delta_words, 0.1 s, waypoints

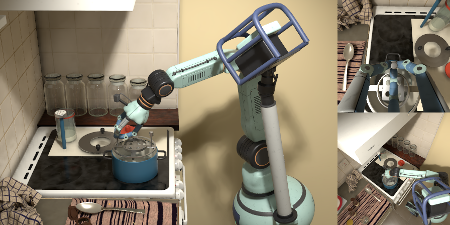R -178 841 1533, -61 79 0, 38 30 87, 8, tips 0 -13 146, 12 8 146, -7 4 145. Base. Camera 1898, 0 44 90, 100 0 0

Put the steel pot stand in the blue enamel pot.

R right 1 down 35 tipaway 2 tipleft 1 open 5t500522487i477477479m521490484 B500500500
